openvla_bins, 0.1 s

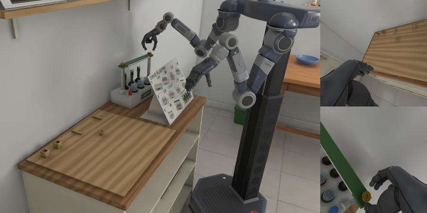R -70 -388 1971, -5 89 45, -99 -10 9, 37, tips 15 21 124, 24 73 125, 7 73 126, -10 40 66, -21 39 60. L 176 -94 1352, -5 89 45, 93 -12 34, 96, tips 15 12 123, 21 -106 124, 4 -106 125, -13 -107 122, -28 -104 102. Base. Camera 835, 5 -89 -45

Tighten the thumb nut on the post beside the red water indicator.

128 128 128 128 128 128 99 128 128 128 128 128 128 128 128 128 128 128 128 128 128 128 128 128 128 128 128 128 255 128 128 128 128 128 128 128 128 128 128 128 128 128 128 128 128 128 128
